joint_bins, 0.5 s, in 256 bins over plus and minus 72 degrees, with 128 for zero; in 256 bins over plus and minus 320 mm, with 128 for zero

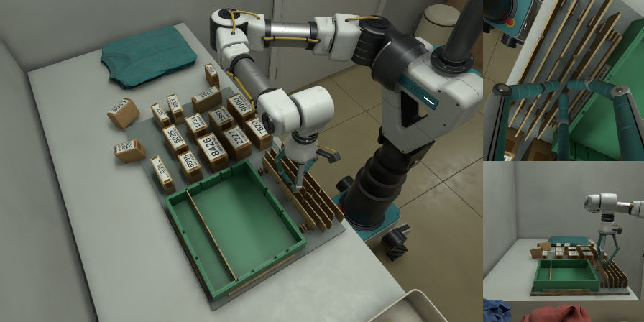R joints 103 35 -87 120 -84 94 -96, 396 -46 92, 1 0 -100, 100 1 1, 13, tips 0 -12 199, 11 7 199, -11 7 199. Torso joints 245. Base. Camera 751 301 875, -28 -50 -82, -87 50 -1

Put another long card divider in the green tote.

127 128 127 128 126 127 128 18 128 128 128 128 128 128 128 128 128 128 128 128 128
